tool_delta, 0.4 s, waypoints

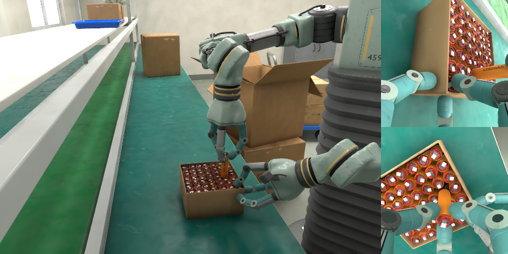R 81 341 654, -1 100 0, 62 0 -78, 12, tips 0 -14 146, 12 7 146, -13 7 145. L 119 406 596, -73 53 44, -46 -85 27, 21, tips 0 17 146, 17 -9 146, -16 -9 147. Camera 1223, -1 37 93, 100 2 0

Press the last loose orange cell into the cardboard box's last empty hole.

R500500511500500500488t500512494i486492492m514491492 L500500502500500500485t500497499i495502498m507503496
